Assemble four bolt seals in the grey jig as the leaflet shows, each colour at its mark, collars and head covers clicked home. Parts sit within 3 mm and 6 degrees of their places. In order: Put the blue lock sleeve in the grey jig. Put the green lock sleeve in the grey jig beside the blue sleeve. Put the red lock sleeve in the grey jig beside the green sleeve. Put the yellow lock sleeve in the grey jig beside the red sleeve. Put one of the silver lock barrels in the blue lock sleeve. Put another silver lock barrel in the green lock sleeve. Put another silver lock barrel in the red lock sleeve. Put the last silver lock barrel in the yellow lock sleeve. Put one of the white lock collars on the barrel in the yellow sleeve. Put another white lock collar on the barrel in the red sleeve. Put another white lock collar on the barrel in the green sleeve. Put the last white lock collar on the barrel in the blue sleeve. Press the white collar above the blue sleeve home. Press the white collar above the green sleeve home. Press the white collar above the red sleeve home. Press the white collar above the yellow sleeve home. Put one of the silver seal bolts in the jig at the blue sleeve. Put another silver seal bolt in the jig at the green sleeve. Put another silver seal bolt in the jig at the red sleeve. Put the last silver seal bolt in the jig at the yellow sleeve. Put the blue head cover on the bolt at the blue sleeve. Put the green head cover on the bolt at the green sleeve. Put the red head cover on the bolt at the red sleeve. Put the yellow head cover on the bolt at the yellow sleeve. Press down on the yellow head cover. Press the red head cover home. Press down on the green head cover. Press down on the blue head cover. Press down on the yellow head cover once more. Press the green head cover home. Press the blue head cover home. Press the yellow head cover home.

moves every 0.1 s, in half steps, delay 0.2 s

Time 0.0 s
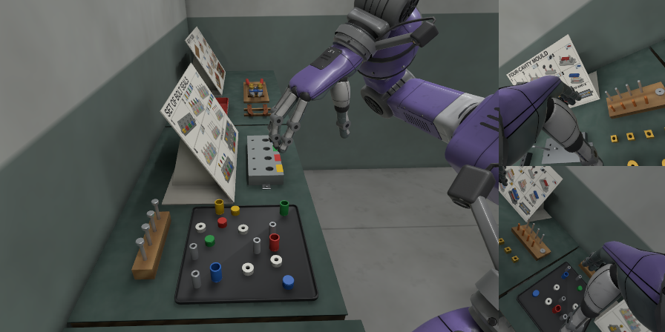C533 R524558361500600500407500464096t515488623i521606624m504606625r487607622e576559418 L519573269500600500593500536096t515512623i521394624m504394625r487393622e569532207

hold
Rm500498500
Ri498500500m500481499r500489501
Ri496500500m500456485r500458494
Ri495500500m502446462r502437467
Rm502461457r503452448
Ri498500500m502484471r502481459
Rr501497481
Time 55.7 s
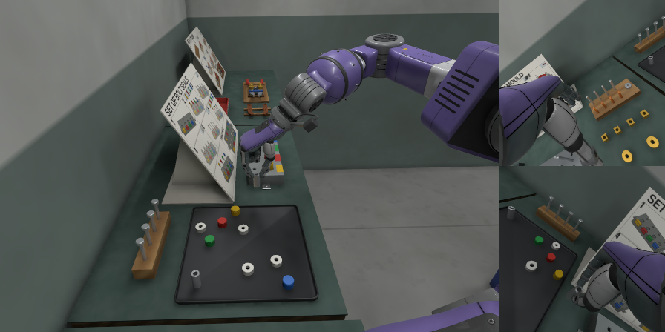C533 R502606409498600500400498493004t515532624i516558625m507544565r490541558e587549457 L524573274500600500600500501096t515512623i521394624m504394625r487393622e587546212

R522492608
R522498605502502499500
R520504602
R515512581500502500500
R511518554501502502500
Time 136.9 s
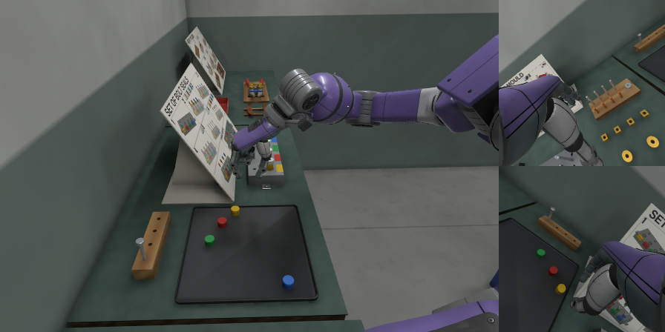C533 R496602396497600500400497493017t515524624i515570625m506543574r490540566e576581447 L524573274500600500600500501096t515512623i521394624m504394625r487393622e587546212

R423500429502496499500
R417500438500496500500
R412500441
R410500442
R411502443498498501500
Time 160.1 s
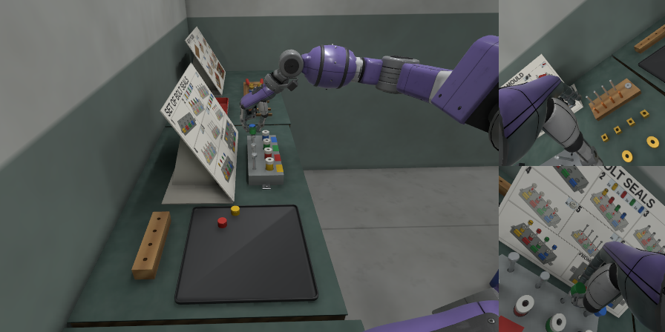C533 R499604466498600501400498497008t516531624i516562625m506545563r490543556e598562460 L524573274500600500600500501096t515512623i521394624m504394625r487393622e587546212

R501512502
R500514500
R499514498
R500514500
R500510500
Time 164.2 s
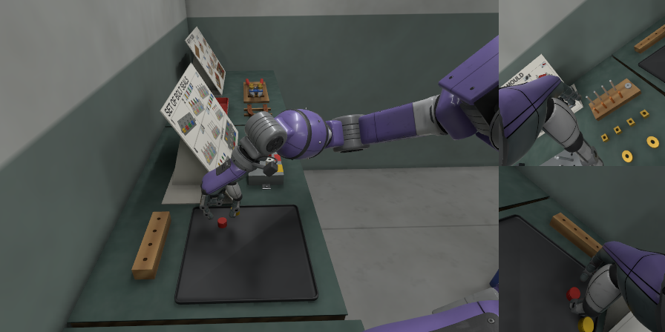C533 R481621385500600500401500488021t515522624i515572625m506543574r490540566e563592431 L524573274500600500600500501096t515512623i521394624m504394625r487393622e587546212

R500518500t500504500i500496500
R500510500t500503500i500496500
Rt500503500i500496500
Rt500503500i500496500
R500494500t500504500i500496500
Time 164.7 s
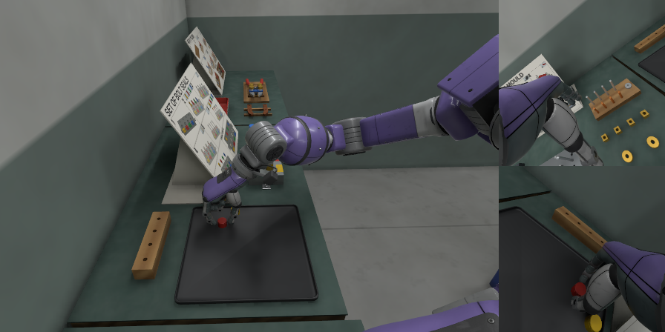C533 R481626386500600500401500488013t515527624i515567625m506543574r490540566e565594431 L524573274500600500600500501096t515512623i521394624m504394625r487393622e587546212

R504472502i500495500
R514448504t500501500i500498500
R547444512500502500500t501505498i501494498m500500499r500500499
R575452525500504500500t501510497i502490497m500500497r500500497
R575460553500504500500t501511497i502490497e560466567
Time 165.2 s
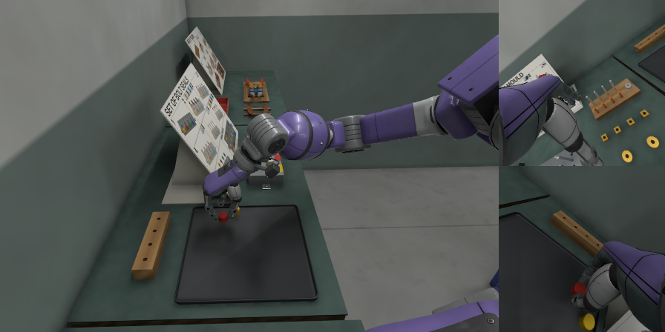C533 R482620386500600500401500488009t515530625i515564626m506543574r490540566e565592432 L524573274500600500600500501096t515512623i521394624m504394625r487393622e587546212

R557464578t501511497i502490497m500500497r500500497e567452570
R532466595499502498500t501511497m500500497r500500497e564446562
R511466602500504500500m500500497r500500497
R504466605500504500500i501489497m500500497r500500497
R503468607500504500500
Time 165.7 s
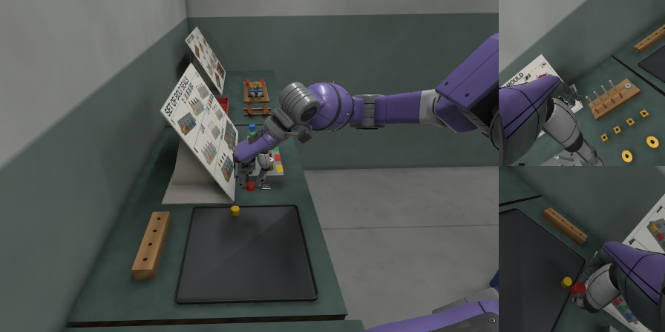C533 R498609402499600500400499491007t515531624i516562625m507543570r490540562e580582449 L524573274500600500600500501096t515512623i521394624m504394625r487393622e587546212

R503476612500504500500m500500497r500501497
R504486609500504500500
R503496607500504500500m500500497
R504504605501504502500t502511497m500501498r500501499
R503512584
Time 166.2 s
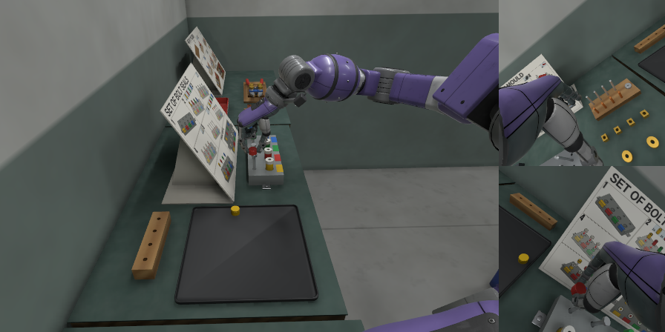C533 R499601432499600500400499495007t515531624i516562625m507543565r490541557e594567458 L524573274500600500600500501096t515512623i521394624m504394625r487393622e587546212

R502518555500502500500
R500514528500502500500m500501499r499501499
hold
R500500500
hold
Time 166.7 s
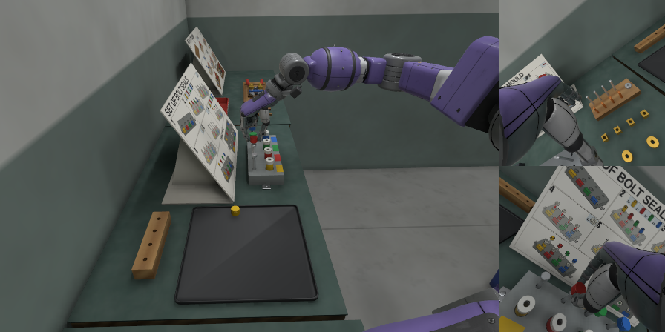C533 R500604451498600500400498497008t515531624i516562625m507545563r490542556e599560460 L524573274500600500600500501096t515512623i521394624m504394625r487393622e587546212

hold
R500504500502500503500
R502508499501500506500
R502512499
R500514500
R500516500
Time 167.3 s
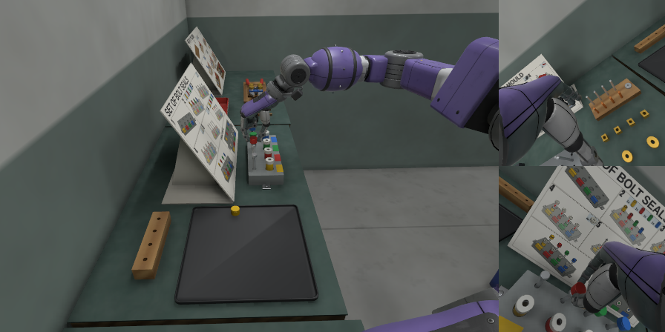C533 R500605451496600501400496497008t516531624i516562625m507545563r489543555e600558460 L524573274500600500600500501096t515512623i521394624m504394625r487393622e587546212

R500514500
R500508500
R500504500
hold
hold
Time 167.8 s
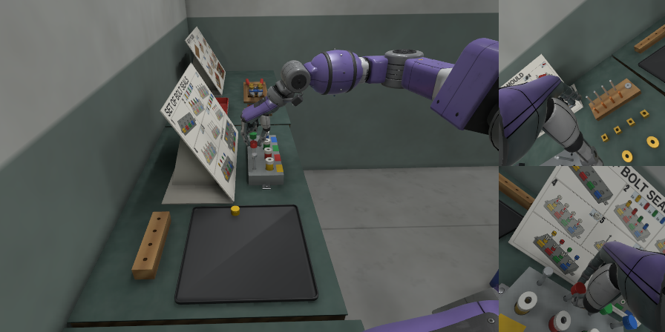C533 R500609451495600500400495497008t516531624i516562625m507545563r489543555e600558460 L524573274500600500600500501096t515512623i521394624m504394625r487393622e587546212

Rt501508498i501492497
R500502500t500503499i500497499
Rt500499500i500501500
Rt500499500i500501500
R500500500t500498500i500502500
R500494500t500498500i500502500
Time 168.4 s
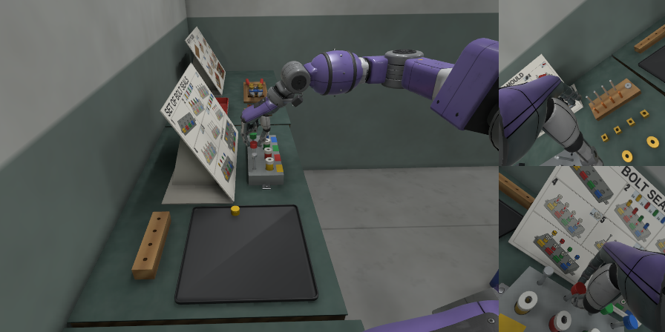C533 R500609451495600500400495497010t515530624i516563625m507545563r489543555e600558460 L524573274500600500600500501096t515512623i521394624m504394625r487393622e587546212

R500472496t500494500i500506500m500499502r500499502
R500452484500502500500t500494500i500507500m500499505r500499505
R498460450499508498500m500500506r501498507
R496480414499514498500m500500506r501498506
R495494396501518497500i499501500m500500506r500499505
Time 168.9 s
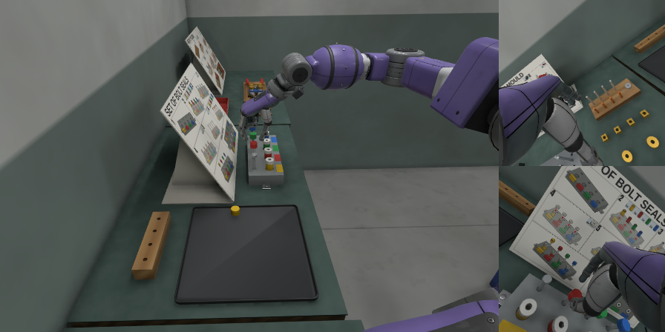C533 R500602448495600501400495499019t515523624i516571625m507544566r489542559e600557460 L524573274500600500600500501096t515512623i521394624m504394625r487393622e587546212

R494506392501518497500m500499505r500500503
R495522394499518498500r500500502
R497536400499516498500
R495542401499516498500e442560457
R490544404499516498500
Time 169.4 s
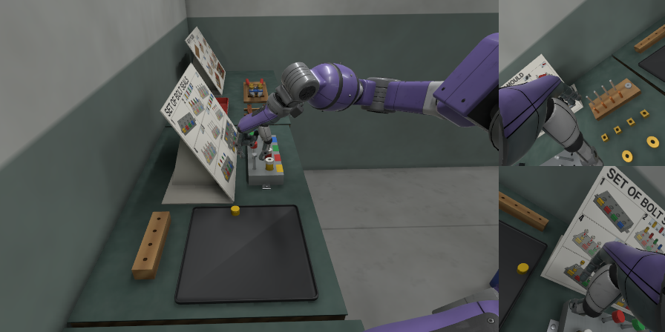C533 R499604420497600500401497515021t515522624i515572625m507543574r490540566e589575455 L524573274500600500600500501096t515512623i521394624m504394625r487393622e587546212

R475548415501514497500
R458548432501514497500
R456544456499510498500
R464536482499506498500
R481522495
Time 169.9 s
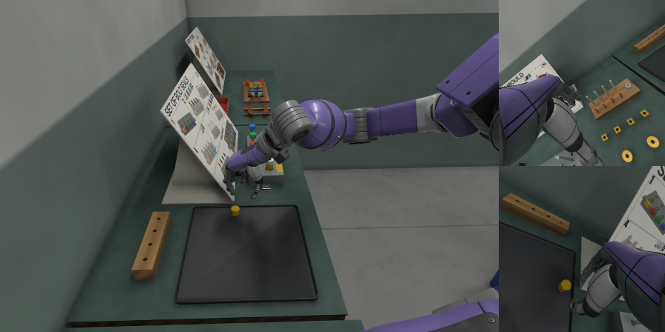C533 R492617397500600500404500529021t515522624i515572625m507543574r490540566e571591439 L524573274500600500600500501096t515512623i521394624m504394625r487393622e587546212

hold
hold
hold
R498516501t500502500i500497500
R498530501t500504500i500495500
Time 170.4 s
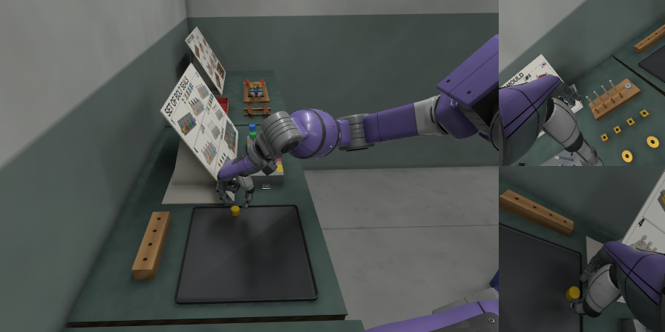C533 R488620396500600500405500531021t515522624i515572625m507543574r490540566e568593435 L524573274500600500600500501096t515512623i521394624m504394625r487393622e587546212

R500528500i500495500
R500518500t500503500i500494500
R500508500t500503500i501494500
Rt500503500i501494500
R500500500t500503500i501494500
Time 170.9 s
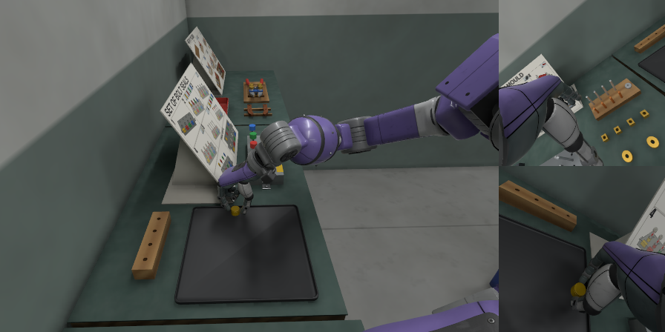C533 R488626396500600500405500531013t515526624i515566626m507543574r490540566e569595434 L524573274500600500600500501096t515512623i521394624m504394625r487393622e587546212

R500496500t500501500i500496500
R508478502t500503499i500496498
R517458506501496502500t500508498i501492497m500500497r500501498
R537446523501490502500t501512497i502490496r500500497
R553444539498486501500m500500497r500500497e545454561
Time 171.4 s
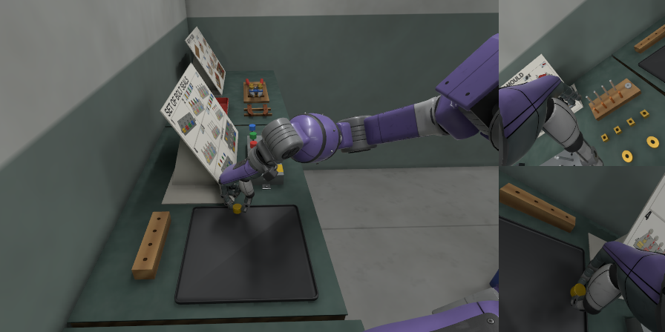C533 R489623397500600500405500531010t515528624i516561625m507543574r490540566e570595435 L524573274500600500600500501096t515512623i521394624m504394625r487393622e587546212

R543446561498482501500m500500497r500500497
R523448582500480500500i501490497m500500497r500500497
R511452589500480500500m500500497r500500497
R506454594500480500500
R506468594500480500500m500500497r500501497
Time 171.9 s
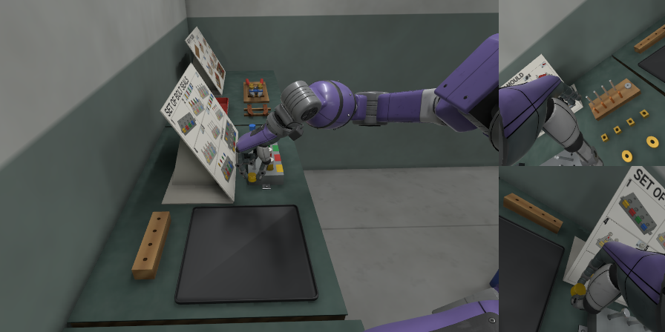C533 R499608412498600500401498516009t515529624i516560625m507544569r490540560e581582449 L524573274500600500600500501096t515512623i521394624m504394625r487393622e587546212

R506484589500480500500
R504502570500484500500m500500497r500501498
R502512550498490501500
R501512525m500501498r500501499
R502504508501500502500
